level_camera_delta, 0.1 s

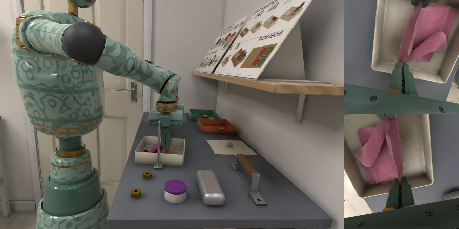R -11 266 698, 3 100 -1, 100 -3 -6, 3. L 1 264 813, 3 100 -3, -99 3 9, 2. Base. Camera 335, 1 22 98, 100 -4 0

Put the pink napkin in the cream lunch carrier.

R515517498500500496501 L516517498500500496503 B500500500
